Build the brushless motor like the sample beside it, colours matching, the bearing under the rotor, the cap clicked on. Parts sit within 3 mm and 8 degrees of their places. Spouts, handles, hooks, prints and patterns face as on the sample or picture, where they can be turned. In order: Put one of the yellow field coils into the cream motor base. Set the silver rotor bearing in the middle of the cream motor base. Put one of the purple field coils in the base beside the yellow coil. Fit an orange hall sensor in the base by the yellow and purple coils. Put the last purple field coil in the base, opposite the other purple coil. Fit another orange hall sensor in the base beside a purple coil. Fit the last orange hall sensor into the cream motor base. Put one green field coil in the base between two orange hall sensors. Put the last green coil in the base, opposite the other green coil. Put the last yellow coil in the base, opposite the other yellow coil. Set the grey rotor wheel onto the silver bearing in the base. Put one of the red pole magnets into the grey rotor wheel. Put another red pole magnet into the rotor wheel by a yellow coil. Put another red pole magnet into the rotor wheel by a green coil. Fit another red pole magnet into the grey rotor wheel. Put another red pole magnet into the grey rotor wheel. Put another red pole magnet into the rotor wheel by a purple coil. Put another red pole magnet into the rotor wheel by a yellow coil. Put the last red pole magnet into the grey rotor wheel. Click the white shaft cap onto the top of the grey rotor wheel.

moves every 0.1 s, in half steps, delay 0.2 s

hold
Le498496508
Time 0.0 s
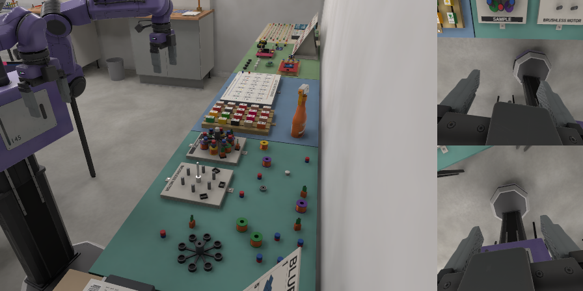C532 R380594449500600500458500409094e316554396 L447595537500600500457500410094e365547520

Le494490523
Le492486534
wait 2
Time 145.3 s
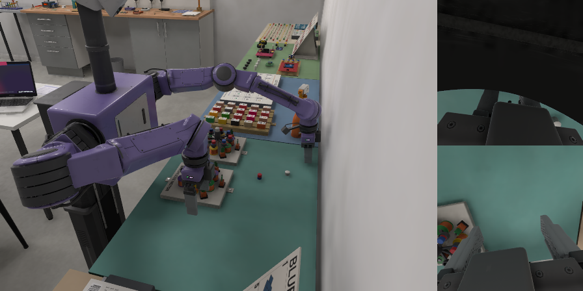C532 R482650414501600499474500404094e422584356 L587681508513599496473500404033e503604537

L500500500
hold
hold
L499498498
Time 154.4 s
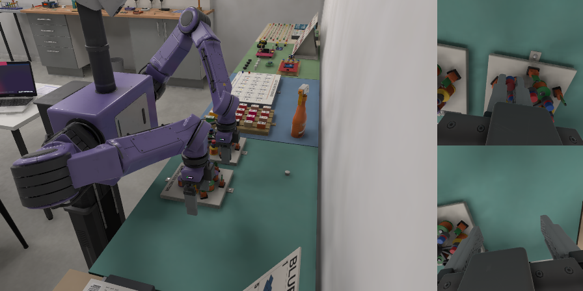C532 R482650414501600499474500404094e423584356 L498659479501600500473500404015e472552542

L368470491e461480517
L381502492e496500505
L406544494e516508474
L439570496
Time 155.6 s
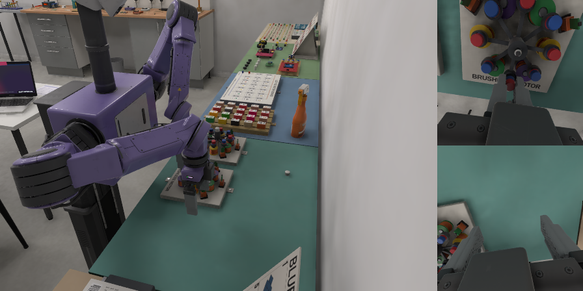C532 R482650414501600499474500404094e422584356 L465664477501600500473500404015e466549534

L500506500
L500510500
L501514502
L501518502
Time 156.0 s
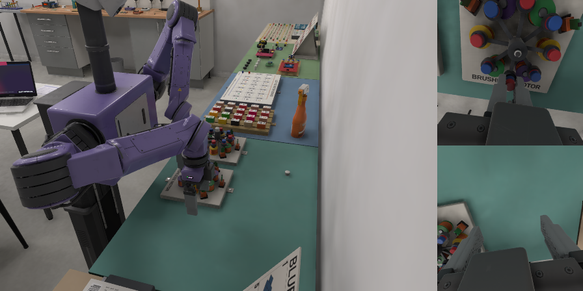C532 R482650414501600499474500404094e422584356 L465665476500600500473500404015e466549534

L501520502
L500516500
hold
hold
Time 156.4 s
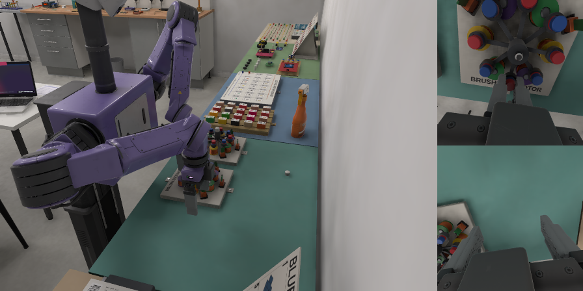C532 R482650414501600499474500404094e422584356 L465667477501600500473500404015e466549532

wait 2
L499502503
L501498502
hold
L500498500501500502510
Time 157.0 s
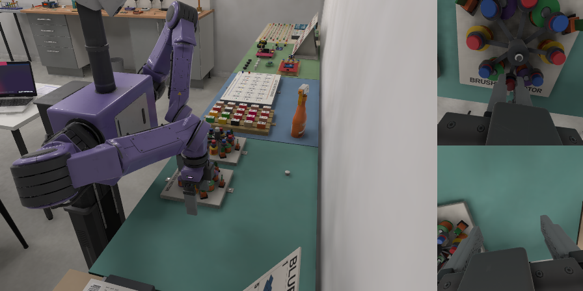C532 R482650414501600499474500404094e422584356 L465668476501600500473500404015e466549531

hold
hold
hold
L500496500
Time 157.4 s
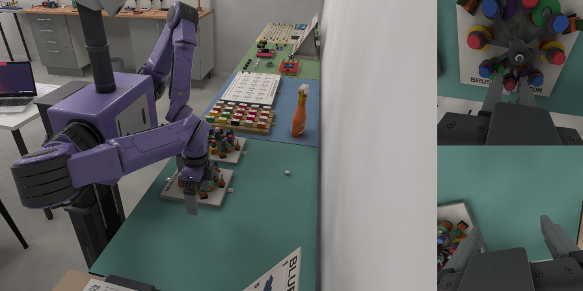C532 R482650414501600499474500404094e422584356 L465668477500600500473500404025e467549532

L498476501
L501452502
L517430503e495496567
L541424506
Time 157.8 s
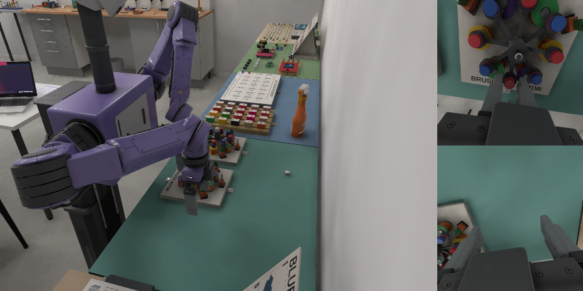C532 R482650414501600499474500404094e422584356 L465665477500600500473500404025e467549532

L579448509
L610482512500500500500
L631510514e551534521
L637524515500500500510e558542514
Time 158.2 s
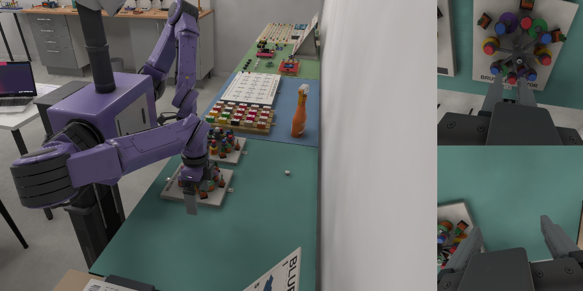C532 R482650414501600499474500404094e422584356 L473654478500600500473500404025e466549544

L639528516e559546508
L638530517e556546503
L638530517e552548498
L638530517e552552494
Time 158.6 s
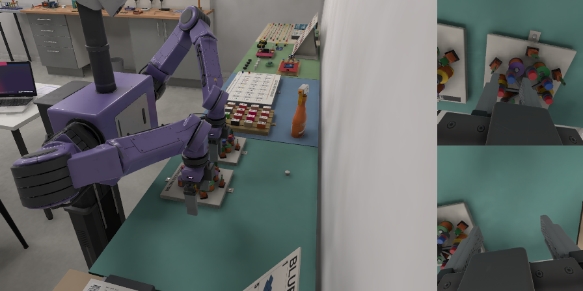C532 R482650414501600499474500404094e422584356 L500658480499600500473499404035e478558548

L639532516e550554492
L639532516501500497500e550558488
L639532516e548560482
L637530515e547564477
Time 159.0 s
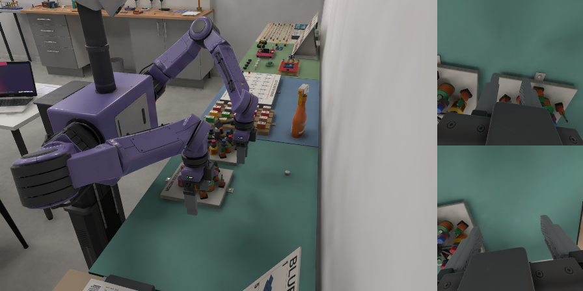C532 R482650414501600499474500404094e422584356 L524664483499600500473499404035e487567547

L637530515e546570471
L636534514e546578464
L624546512
L606554510
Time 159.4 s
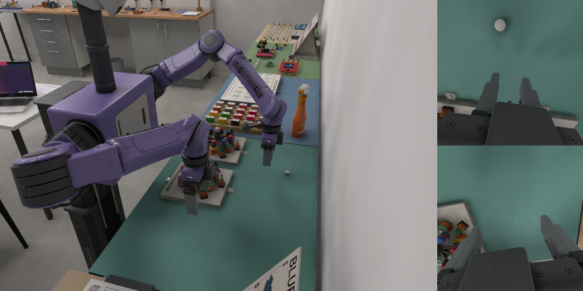C532 R482650414501600499474500404094e422584356 L547669487499600500473500404035e495579542

L574554505
L543546502
L518530498
hold
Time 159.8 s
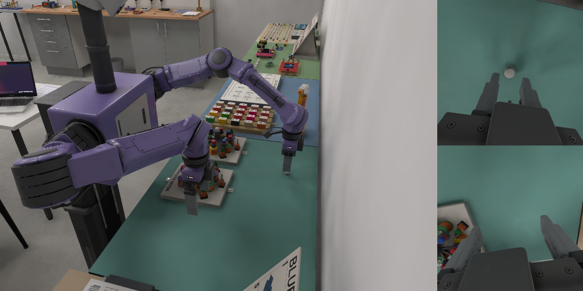C532 R483650414501600499474500404094e422584356 L562678488499600500473500404035e500592536

hold
hold
hold
L497508499
L494516502
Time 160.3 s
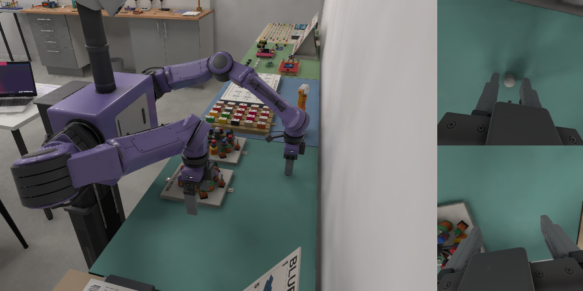C532 R482650414501600499474500404094e422584356 L563679488500600500473500404035e501593535

L494522502
L497522502
L500514500
hold
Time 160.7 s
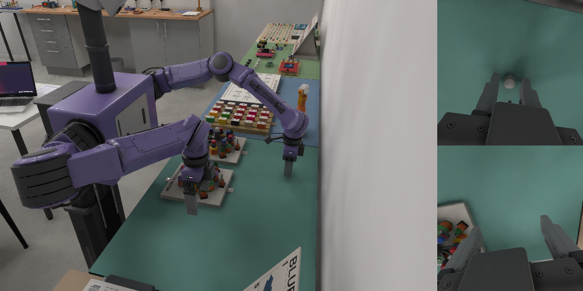C532 R482650414501600499474500404094e422584356 L562682488500600500473500404035e501593535

hold
hold
L500500500500500500465
hold
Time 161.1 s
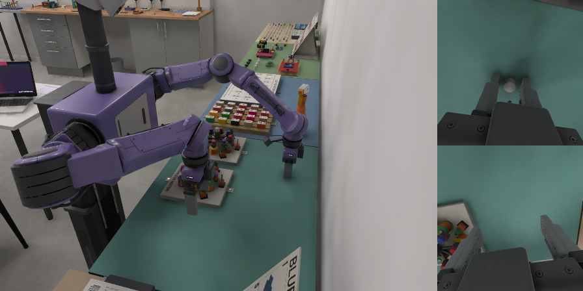C532 R482650414501600499474500404094e422584356 L562683488500600500473500404035e501594535

hold
hold
L497494499
L494482499
L481466496
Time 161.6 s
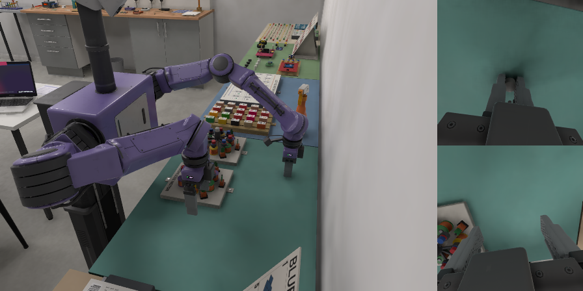C532 R482650414501600499474500404094e422584356 L562683488500600500473500404017e501594535

L454450493e485450527
L423446487
L398448482
L383454481
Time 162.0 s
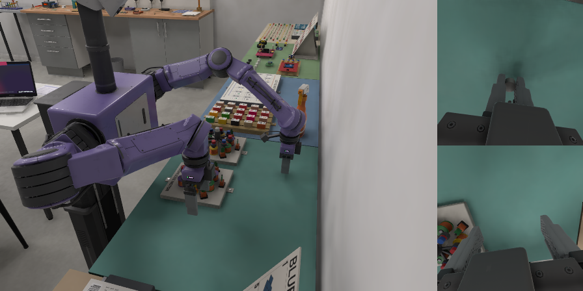C532 R483650414501600499474500404094e423584356 L556676487501600500473500404017e498586538

L377458480e461426524
L374460479e459432521
L373462478e458438517
L373462478e455440512
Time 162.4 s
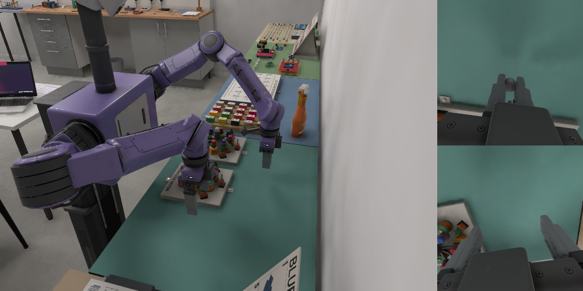C532 R482650414501600499474500404094e422584356 L538669484501600500473500404017e493576542

L373462478e453444506
L373462478e452446501
L373462478e451448500
L373462478e449450496
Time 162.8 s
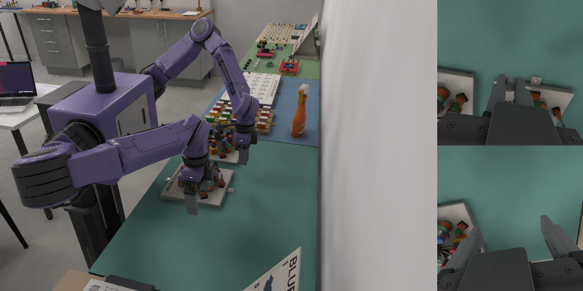C532 R482650414501600499474500404094e423584356 L514662479501600500473500404017e483563544

L372464479e448454495
L377470480e452460490
L383480481e457466486
L405496485
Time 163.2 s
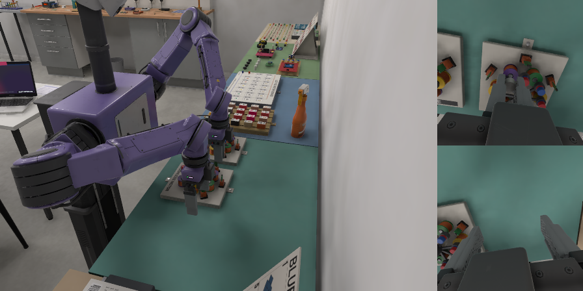C532 R482650414501600499474500404094e423584356 L492656475501600500473500404017e474554543

L434510489
L466516492
L485512496
hold
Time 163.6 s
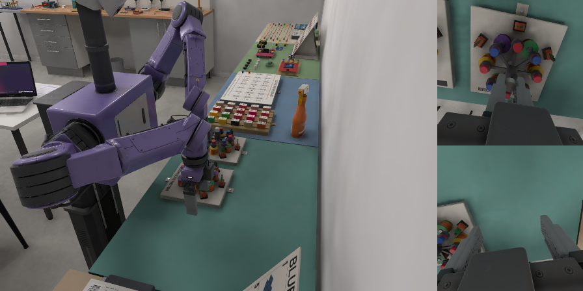C532 R482650414501600499474500404094e423584356 L479656473500600500473500404017e470551540

hold
hold
L500502500
L502506499
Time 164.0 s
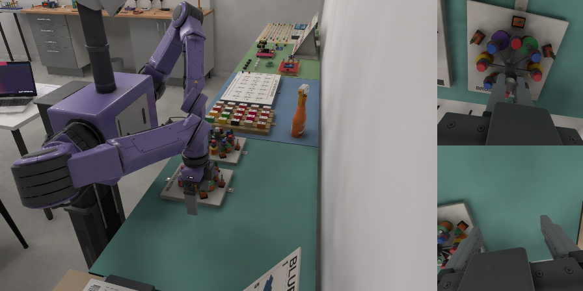C532 R482650414501600499474500404094e423584356 L478657473500600500473500404017e470551539

L503510501
L503512501
L500514500
L500520500
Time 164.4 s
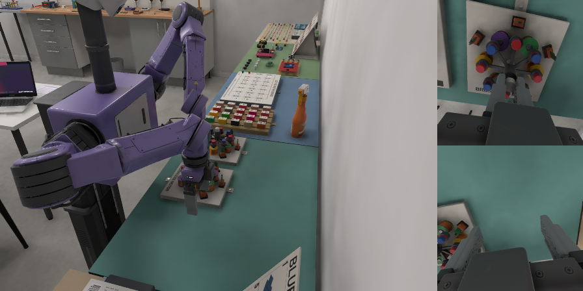C532 R482650414501600499474500404094e422584356 L478658473500600500473500404017e471551538

L500526500
L502522499
L500518500
hold
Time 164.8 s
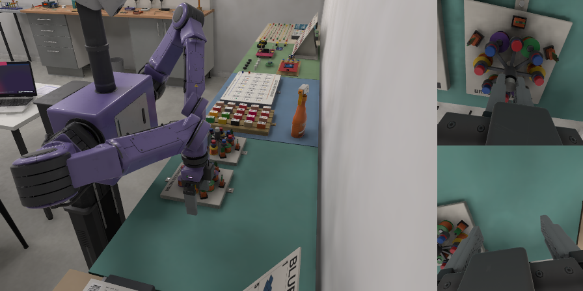C532 R482650414501600499474500404094e423584356 L478660473500600500473500404017e471551537

hold
hold
hold
L500508500
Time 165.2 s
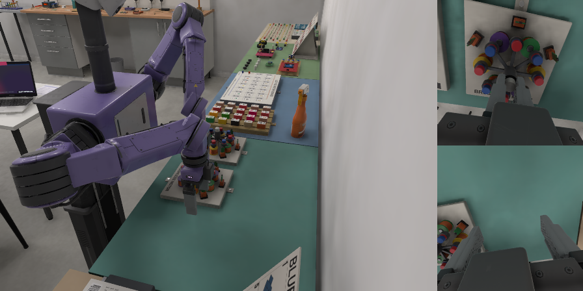C532 R482650414501600499474500404094e423584356 L478660473500600500473500404017e471551537

L500500500
L500498500
hold
hold
hold
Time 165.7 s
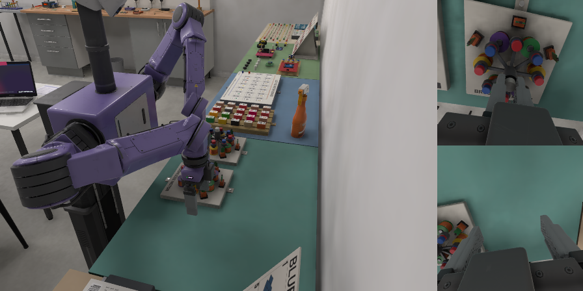C532 R482650414501600499474500404094e422584356 L478660473500600500473500404017e471552537

hold
L500498500500500500510
L500498500500500500509
hold
hold
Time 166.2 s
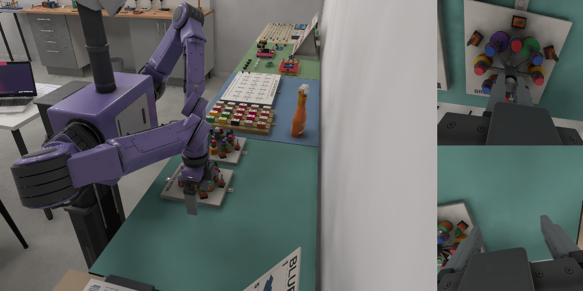C532 R482650414501600499474500404094e422584356 L478660473500600500473500404027e471551537

L500496500
L500478500e497498514
L502456496e493496522
L511440473e493496512
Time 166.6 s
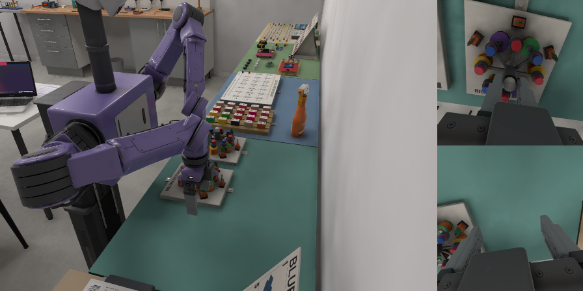C532 R482650414501600499474500404094e422584356 L478659473500600500473500404026e471551537

L521434446e497500485
L533440417e506506452
L541450397e512512429
L545460385e518520413
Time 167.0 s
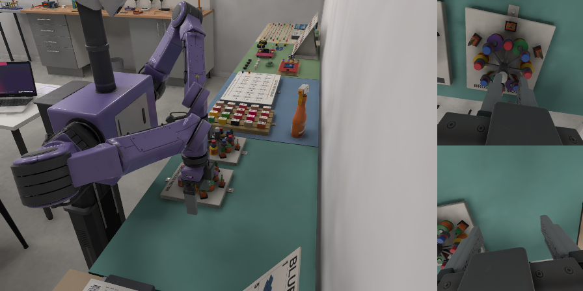C532 R482650415501600499474500404094e422584356 L481648465500600500473500404026e470551537

L545468385500500500540e517526408
L539478401499500498540e514528418
L531486421499500498540
L518482452499500498535
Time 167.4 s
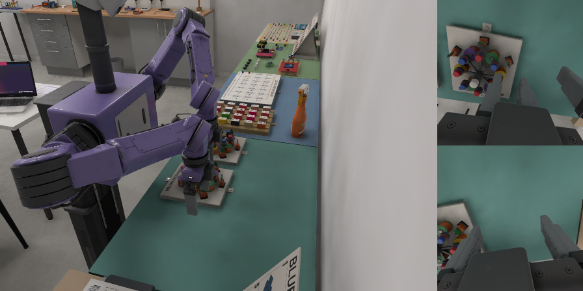C532 R482650414501600499474500404094e423584356 L489642446500600501473500404059e473555522

L509474477
L500474486
hold
hold
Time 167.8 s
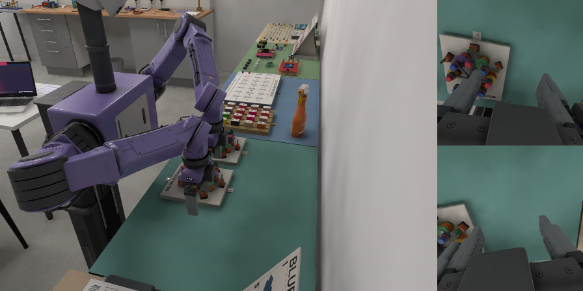C532 R483649413502600502473502404090e421585355 L492640441500600502472502404090e473557517

R497508507492498503500
hold
L500490493
L505492504497498499500
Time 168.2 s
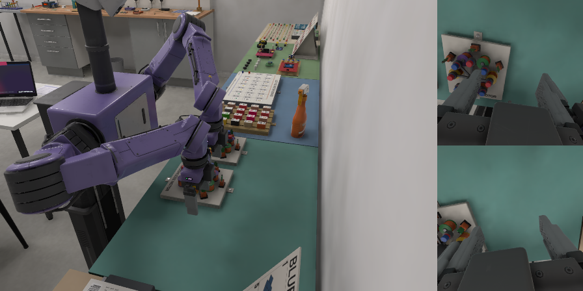C532 R483649413503600504472504404090e420585355 L492639441500600502472502404090e473556517

L514494520498500501500
L531492542
L546492563e518496558
L560490585e519498574
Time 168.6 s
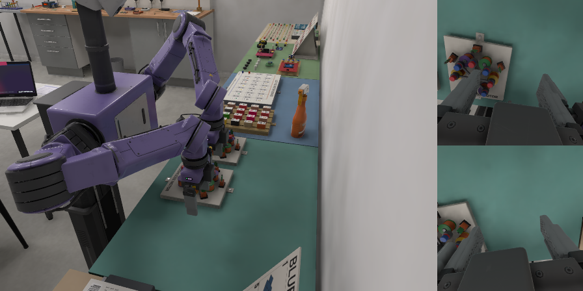C532 R482650414502600502473502404094e421585355 L494638444500600502471502404094e473556520

L566488596e518500582
L564488594e513502579
L558490584e509504569
L544492564502500499500e506504552
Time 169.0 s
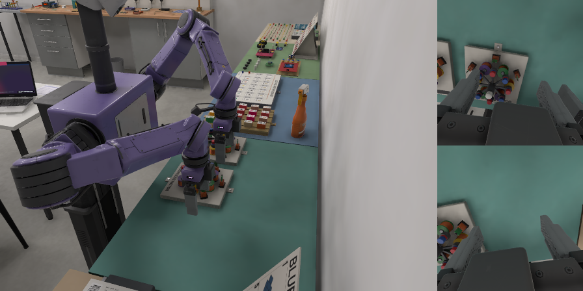C532 R483650414501600500473500404094e422584356 L505636459500600501472501404094e476556533

L531494545
R500500500 L517496525
hold
hold
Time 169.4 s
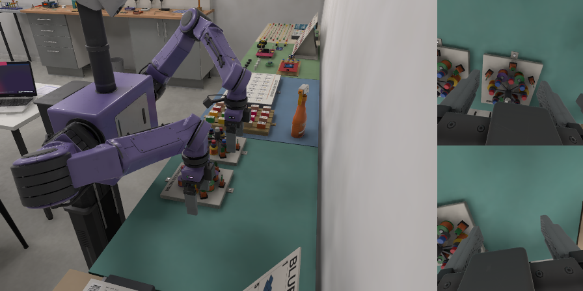C532 R483650414501600500473500404094e422584356 L511635468500600501472501404094e477556541

hold
hold
hold
hold
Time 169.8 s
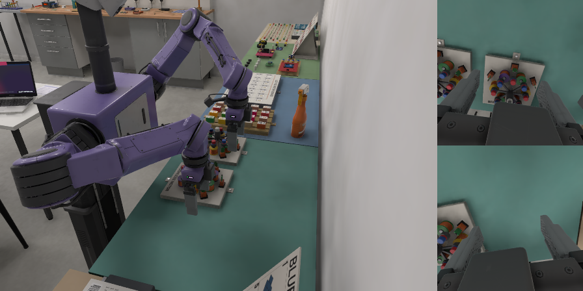C532 R482650414501600500473500404094e422584356 L511635469500600502472502404094e477556541

hold
hold
hold
hold
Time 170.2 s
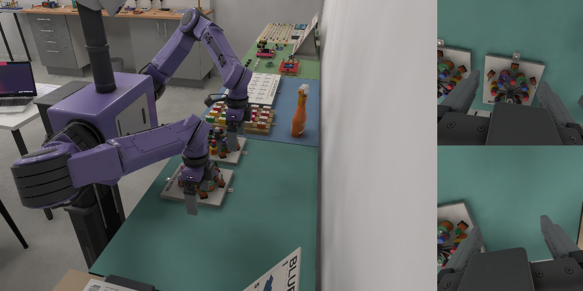C532 R482650414501600500473500404094e422584356 L511635469500600502472502404094e477556541

done
